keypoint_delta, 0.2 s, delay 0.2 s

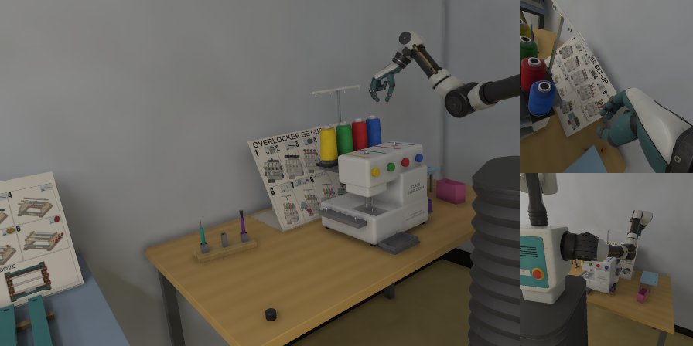R 468 138 1538, -5 100 1, -92 -5 38, 20, tips 15 29 124, 24 64 125, 7 64 125, -10 41 66, -21 40 59. Base. Camera 1277, -3 25 97, 99 10 0

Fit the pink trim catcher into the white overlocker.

R588573494495501504482497490t500499500i500501500r500500500l500500500 B500500500
